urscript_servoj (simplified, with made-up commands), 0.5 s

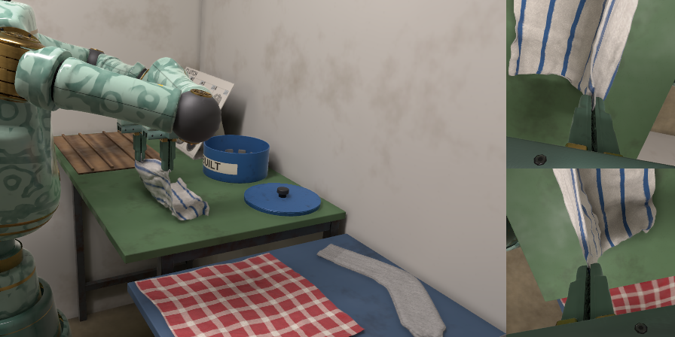R joints 82 31 -83 118 118 -117 33, 387 -94 147, 0 0 -100, 100 3 0, 2. L joints 79 35 -86 119 110 -112 32, 381 112 108, 0 0 -100, -100 -4 0, 2. Torso joints 342. Base. Camera 3 -1179 537, 47 82 -32, 88 -48 7
right: servoj([1.4381, 0.5433, -1.4498, 2.0589, 2.0632, -2.0447, 0.5799])
right: rq_move(249)
left: servoj([1.3709, 0.6064, -1.5085, 2.0851, 1.9151, -1.9466, 0.5669])
left: rq_move(251)
set_torso([0.342])
set_base([0.000, 0.000, 0.0000])

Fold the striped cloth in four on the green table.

right: servoj([1.3958, 0.5549, -1.4769, 2.1147, 2.0018, -2.0217, 0.6128])
right: rq_move(255)
left: servoj([1.3284, 0.6105, -1.5359, 2.1268, 1.8518, -1.9275, 0.6000])
left: rq_move(254)
